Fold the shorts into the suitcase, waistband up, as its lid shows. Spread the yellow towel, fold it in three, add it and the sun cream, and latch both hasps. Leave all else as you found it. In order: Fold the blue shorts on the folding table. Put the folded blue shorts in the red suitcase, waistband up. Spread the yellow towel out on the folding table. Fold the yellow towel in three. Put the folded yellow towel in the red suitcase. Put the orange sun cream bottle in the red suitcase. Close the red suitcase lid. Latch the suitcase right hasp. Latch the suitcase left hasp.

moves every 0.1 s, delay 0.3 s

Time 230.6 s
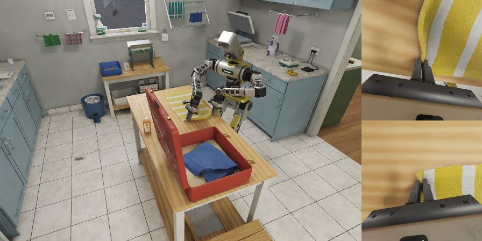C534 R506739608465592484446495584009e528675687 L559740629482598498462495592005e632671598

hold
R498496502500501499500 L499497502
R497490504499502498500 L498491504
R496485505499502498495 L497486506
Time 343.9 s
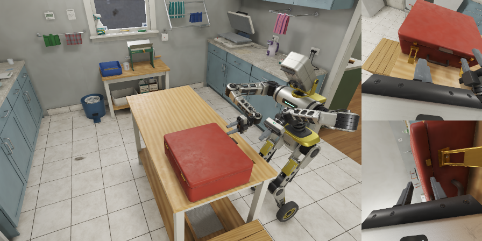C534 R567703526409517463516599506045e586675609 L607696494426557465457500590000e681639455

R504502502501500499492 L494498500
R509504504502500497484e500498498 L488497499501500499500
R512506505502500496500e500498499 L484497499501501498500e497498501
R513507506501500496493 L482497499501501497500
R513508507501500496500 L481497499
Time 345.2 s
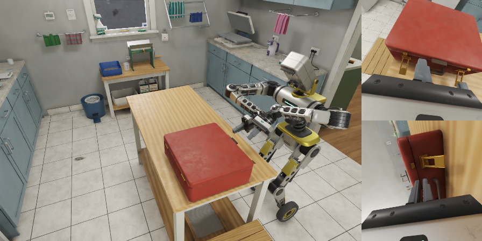C534 R579712534413534464531594513000e586678611 L587693493431565469459500591000e672639459

R507517511503500493500 L480502499502501497500
R504517511503500494500 L480504499501501497500
R502517510503500494500 L481507500501501497500
R499515507502500494500 L483508500502501497500
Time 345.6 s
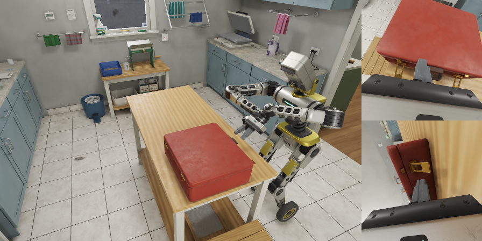C534 R583719538416542466539591515000e586680613 L579693492433569471460500592000e669640462

R497513505502500494500 L485510499502501497500
R494511503502500494500 L488510499
R493509502502500495500 L492510500500500499500
R493508501502500497500 L496508500500500499500
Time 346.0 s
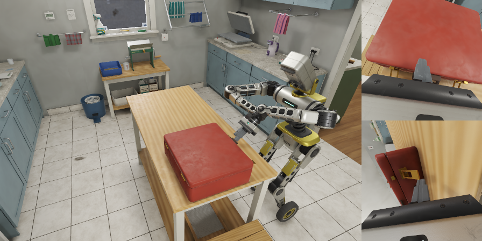C534 R584727542421552468548586520000e586683618 L570697492437573474462500592000e661643465

R493508499 L498507500
R494507498 L498507499
R494506498 L498507499
R494505497 L499506500e499500502
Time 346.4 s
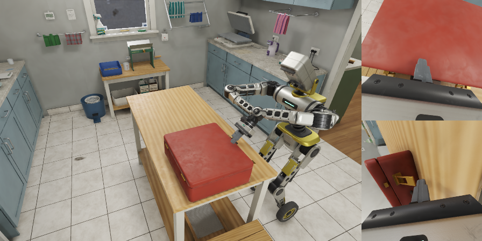C534 R581731543424558469553582522000e587683621 L567701492438575475462500593000e659645466

R494504497 L499505500
R494503498 L500504500
R495503498 L500505500
hold
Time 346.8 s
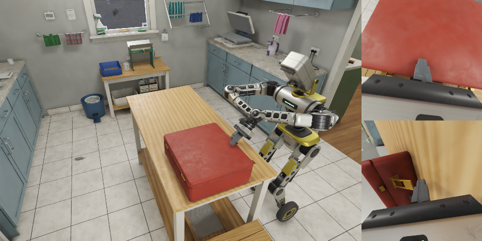C534 R578733542424558469553582522000e587685621 L566704492438574475462500593000e658646466

hold
R499500500
hold
hold
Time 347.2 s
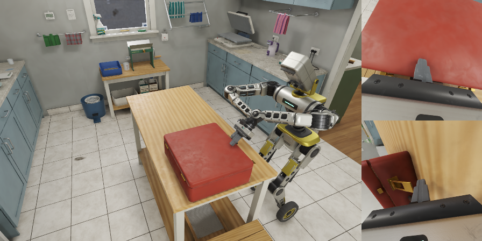C534 R576734541424557469553582522000e587685621 L566704492438574474462500593000e658646466

hold
R500496499
R500493500499500501500e499493500
R501492500499500502500
R501493501
R502493500499500502500 L500506500
R502492501
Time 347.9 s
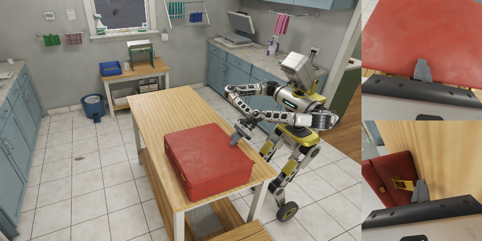C534 R577732542424556469552583521000e587683621 L566704492438574474462500593000e658646466

R502491500499500502500
R501490500499500502500
R500490500499500503500
R499489500499500503500
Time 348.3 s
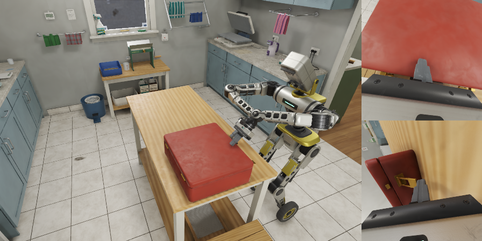C534 R578729542422554468550584520000e586682621 L566704492437574474462500593000e658646466

R498488499499500503500
R497488499499500503500 L500507500
R497489499499500503500
R497488499499500503500
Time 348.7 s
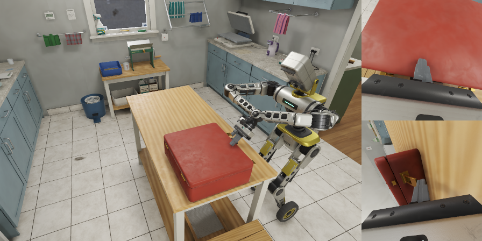C534 R579724542420551467547586519000e586680621 L566704492437574474462500593000e658646466

R496488498499500502500
R495489498499500502500
R495490498499500503500
R494490498499500503500
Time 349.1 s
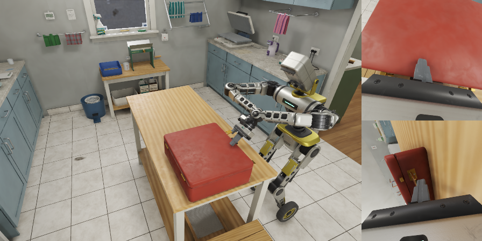C534 R578718542418547467543589518000e586678621 L566704492437574474462500593000e658646466

R494490497499500503500
R494491497498500503500
R494492497498500503500e499494500
R493493497499500503500
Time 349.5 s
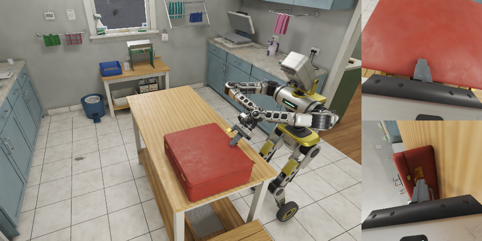C534 R576714541416543466539590516000e586677621 L566704492437574474462500593000e658646466

R493494497499500503500
R492494497499500503500
R492495497499500503500
R492495497499500503500
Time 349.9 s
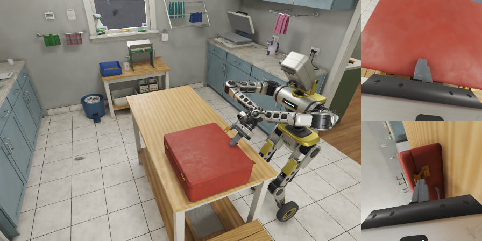C534 R573710540414538465535593514000e586675621 L566704492437574474462500593000e658646466

R492496497499500502500
R491497497499500502500
R491498496499500502500
R492498497499500502500
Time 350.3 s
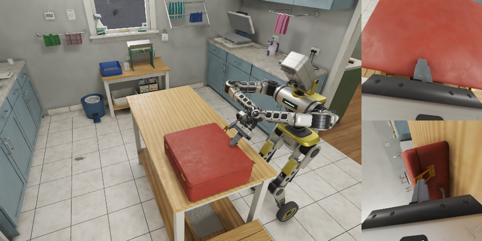C534 R570707539413533465531594513000e586674621 L566704492437574474462500593000e658646466

R493499497499500502500
R493499497499500502500
R493499497500500502500
R494500497500500502500
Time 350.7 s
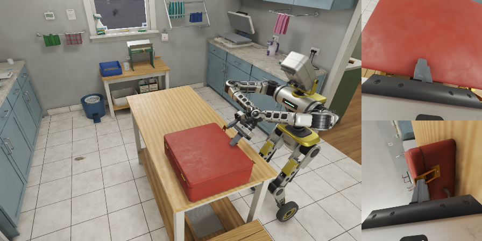C534 R567706537412530464528595511000e586674621 L566704492437574474462500593000e658646466

R494500497
R495500498499500501500
R497500499
hold
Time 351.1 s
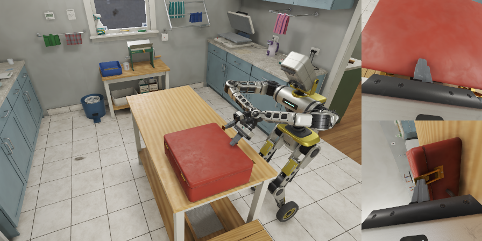C534 R564706536411527464525596510000e586674621 L566704492437574474462500593000e658646466

hold
hold
R499501499
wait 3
R498501499
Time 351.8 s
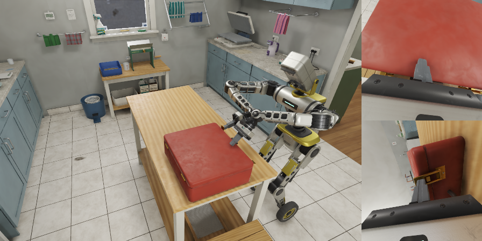C534 R563706536410526464524597510000e586675621 L566704492437574474462500593000e658646466

R496501499
R496500499
R495500498
R494500498
R493500497
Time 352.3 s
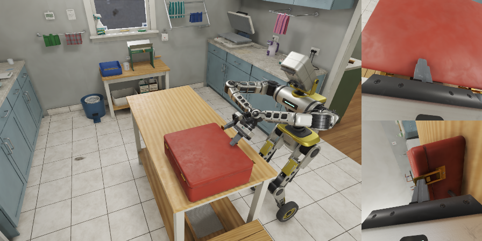C534 R563706536411526464524597510000e586675621 L566704492437573474462500593000e658646466

R492500497
R492500497
hold
hold
hold
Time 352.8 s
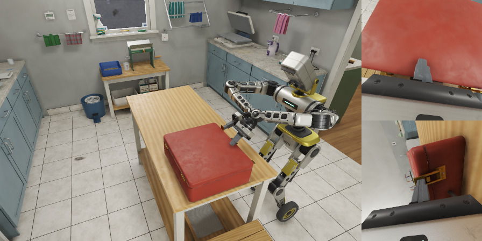C534 R562706535411526464524597510000e586675621 L566704492437573474462500593000e658646466

R499500499e500495499
R502500501e500496500
R502500500 L501503500
R501501500 L501498500
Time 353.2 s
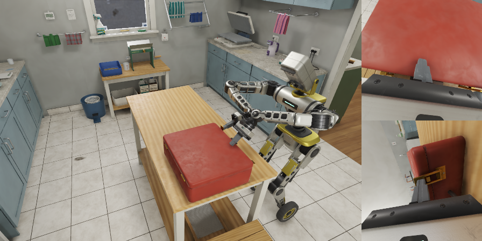C534 R561706535410526464524597510000e586674621 L566704492437573474462500593000e658646466

R504500501 L502493500
R508498503 L502489500
R508498503 L502490500
R507498502 L503493500500500501500
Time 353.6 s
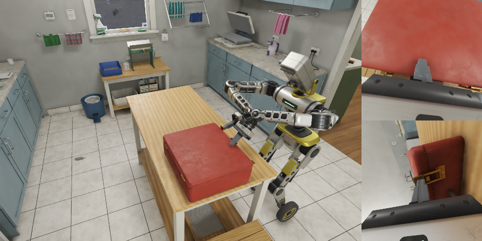C534 R563706535411526464524597510000e586674620 L566702492438574475462500593000e659646466

R504496501502498498500 L506497500499500502500
R503493499503497495500 L511500499499500502500
R502489496503497494500 L518501497499500502500
R502486494503497494500 L523502496499500503500
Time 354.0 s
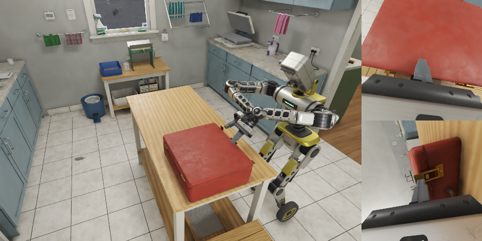C534 R566704536411528463525596511000e586673621 L568699492437573474462500593000e661644466

R502482492504497494500 L528503495499500503500e520496487
R502482490504496494500 L532504495499500503500e523496486
R503485488504496494500 L533504495499500503500
R504489487504496494500 L532506494499500502500
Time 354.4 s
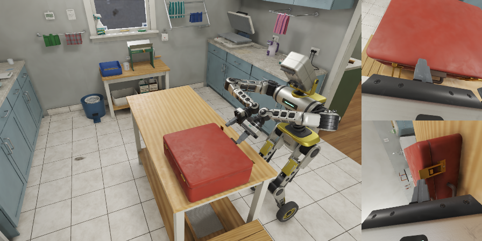C534 R566699535415536461532593516000e586669622 L576700491434571473462500593000e665643462

R503494484504496493500 L529509495499500502500
R500498479504496493500 L527513496498500503500
R497500474504496493500e501493480 L526520496498499503500
R496501470504496493500e502493475 L525527496499500503500
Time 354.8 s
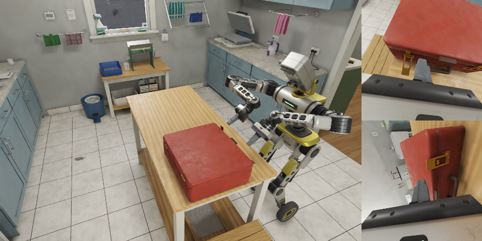C534 R568693529422547459540588524000e587664620 L590702488431567472462500593000e676643455

R495500467504496493500 L523531496499500503500
R494500466504496493500 L520532497499500503500
R494500469504496494500 L514528498499500503500e501525491
R495501473504496494500 L508523497499500503500e500526494
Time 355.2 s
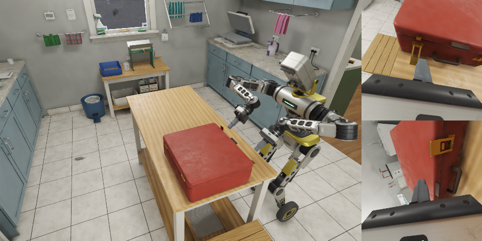C534 R566693515431559458548581534000e588661609 L603713486428562470462500593000e682651449

R497501477503496493500 L503519497498500503500e499522495
R498503481503496493500 L499516497e499520496
R498506485504496494500 L496513496499500501500e500518497
R499510486504496494500 L496512496e500514498
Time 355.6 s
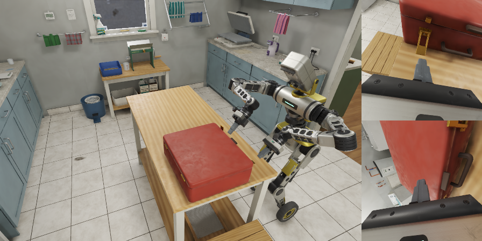C534 R564694504439567458553574541000e589660600 L607723485425559470462500593000e682659446

R499512488503497495500 L495510496
R499512491502498497500 L495508497
R500511495 L495507498
R500510497 L495507498
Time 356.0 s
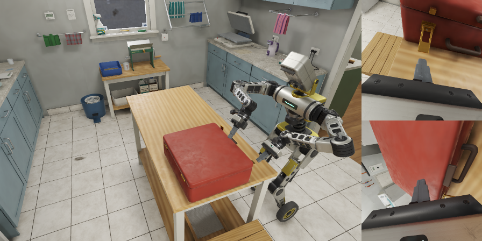C534 R563697496449576459558565549000e591662591 L606729484424557469462500593000e682668445

R500509498 L494506498
R500508499 L494505498
R500507500 L494504498
R500506500 L494503498
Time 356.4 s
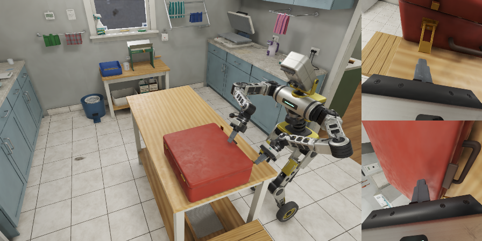C534 R563702494451577459558564550000e592665589 L603732483424557469462500593000e680669445

R500505500500500499500 L495502498
R500506500 L496502498
L497501498
hold
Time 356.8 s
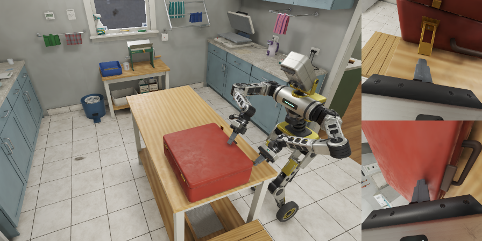C534 R563704494451576459558565549000e592666589 L601734482424557469462500593000e679670446

hold
hold
L497497498
L495493497500500501500
R500506500 L496492498
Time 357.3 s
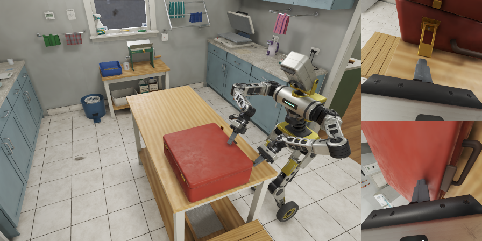C534 R563704494450576458558565549000e591666589 L600734481424557469462500593000e679670446

L499493499500500501500
L501492500499500502500
L501491500
L501491500499500502500
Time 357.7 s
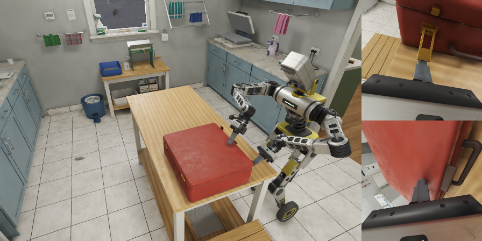C534 R563704494450576458558565549000e591666589 L599732481424557469462500593000e680669446

L500490500499500503500
L500490500499500503500
R500507499 L500489500499500503500
L499489499499500503500
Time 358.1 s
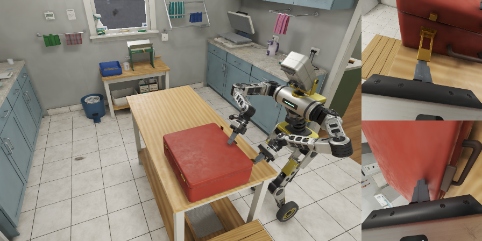C534 R563704494450576458558565549000e591666589 L600728481422554468463500593000e681668445

L498489499499500503500
L498489499499500503500
L497488499498500503500
L496488498498500503500
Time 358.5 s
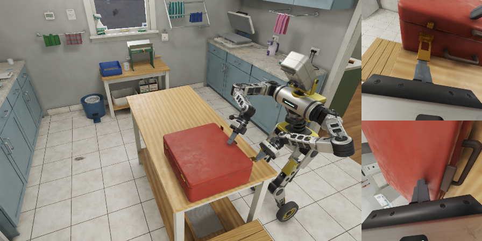C534 R563704494450576458558565549000e591666589 L600724481420551468463500593000e682667445

L496488498499500503500
L495489498499500503500
L495490498499500503500
L494490497499500504500
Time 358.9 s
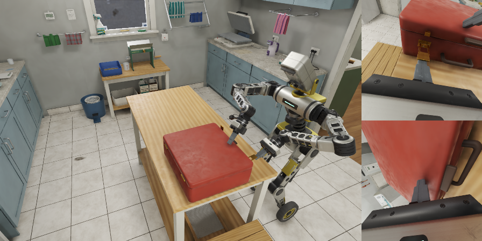C534 R563704494450576458558565549000e591666589 L600719481418547467463500593000e683665445

L494491497499500504500
L494491497499500503500
L493492497498500503500
L493493497498500503500e497496502
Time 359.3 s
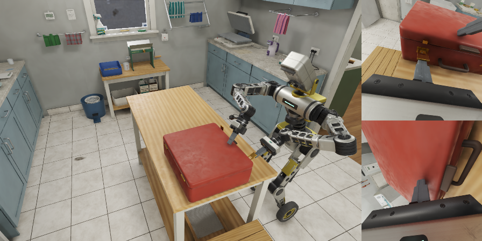C534 R563704494450576458558565549000e591666589 L598714480416542466462500593000e684665445

L493494497499500503500
L492495497499500503500
L491495497499500503500
L491496496499500503500
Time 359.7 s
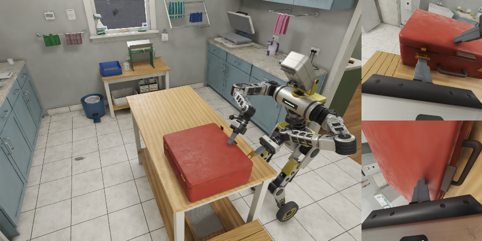C534 R563704494450576458558565549000e592666589 L595711479414538465462500593000e683663445

L492497496499500503500
L492497496499500503500
L492498497499500503500
L492499497499500502500
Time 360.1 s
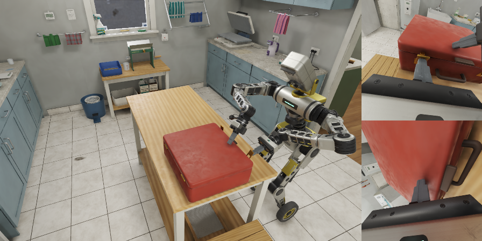C534 R563704494450576458558565549000e592666589 L593709478413534465462500593000e683664445

L492499496499500502500
L493500496499500502500
L493500496
L494501497500499501500
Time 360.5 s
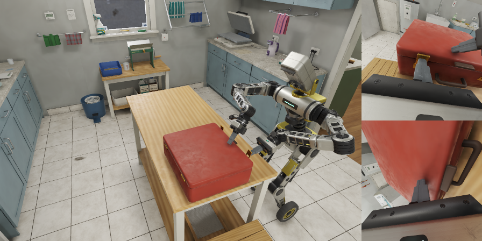C534 R563704494450576458558565549000e592666589 L589707477411529464462500593000e681664446

L494501497500499502500
L495501497
L496501498
L497502498
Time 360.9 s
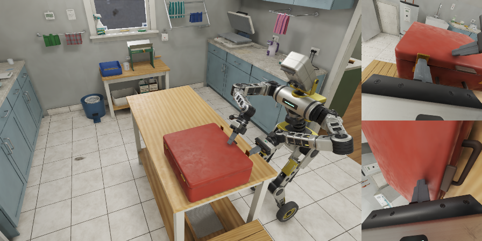C534 R563704494450576458558565549000e592666589 L587707476411526463462500592000e680665446

hold
hold
R500503500500500500500 L501501500500500498500
R500498500499501501500 L504501501501500496500
R501493501499501501500 L508500503502500496500
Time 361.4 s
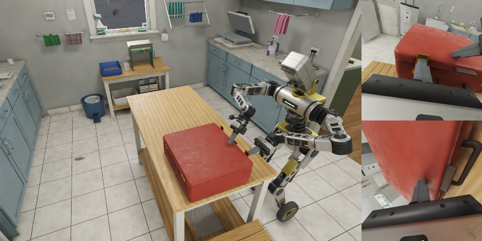C534 R563704494450576458558565549000e592666589 L586707476411526463462500592000e680665446

R502487503499501502500 L510498504502500496513
R503484505498502503500 L511497505502500495500
R503484505498502503513 L512497505502500494527
R504484507498502503500 L513497505502500494500
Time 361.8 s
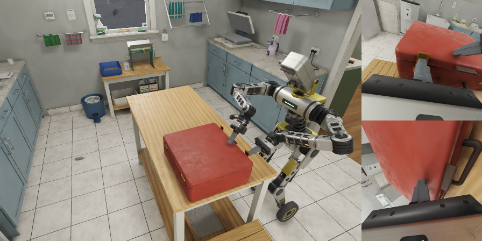C534 R564702495449575458558566548000e591665590 L588707476412531464462500592000e682663446

R505485509498502503515e499489509 L514497505503500494513e508488500
R506485512497502503500 L514496506503500493500e508488500
R508485516497503503513 L515495506503500493513e509491499
R509484520498503503500 L515495505502500494500e509492499
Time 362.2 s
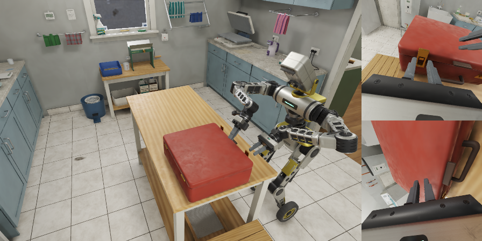C534 R565696497444571457556570544013e591662592 L593705478414538465462500592027e684661445

R511485523498502503513 L515495505502500494514
R512486527498502503500 L516495505503500493500
R513487529498502503514 L515495505503500494513
R514488530498502503500 L514495505502500494500
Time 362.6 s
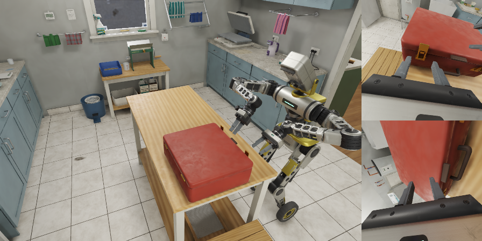C534 R569688505439566457554575539053e590657601 L600703481419549467462500593066e689656445

R514489531498502503513 L514495504502500494500
R513491530498502503500 L513495504502500495500
R512492529498502502500 L512495503502500495500
R511493526499502502500 L511496503502500496500
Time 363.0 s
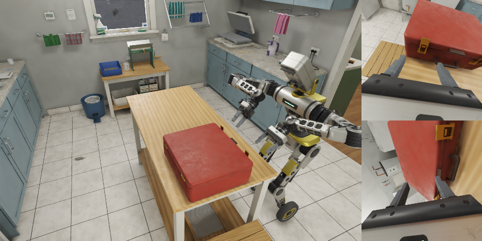C534 R575682518434561456551579534080e589654612 L607701483424557469462500593080e693653445

R510495522 L509496503501500497500
R506497512 L505498501
R501499504500500500500 L501500500500500499500
hold
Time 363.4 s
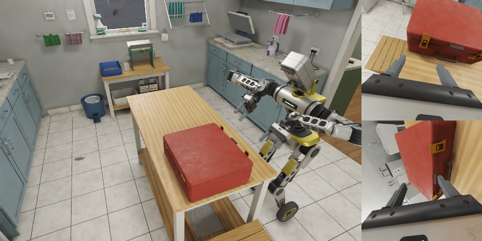C534 R581679531431558456549582531080e590653621 L612699485428563471463500593080e696651445

hold
hold
hold
hold
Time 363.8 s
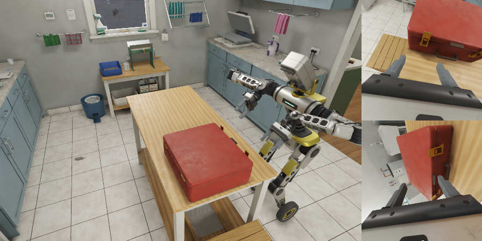C534 R581678533431557456548582531080e590653622 L613698485429564471462500593080e697651445

hold
hold
hold
hold
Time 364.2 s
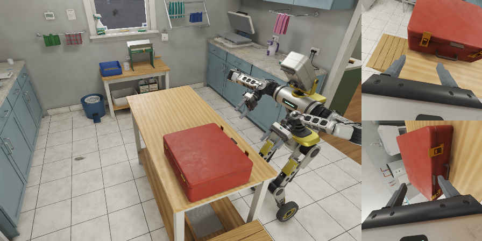C534 R581678533431558456549582531080e590653622 L613698485429564471462500593080e696651445

hold
hold
hold
hold
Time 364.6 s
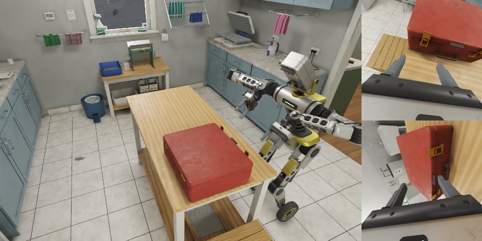C534 R581678533431558456549582531080e590653622 L613698485429564471462500593080e696651445

done
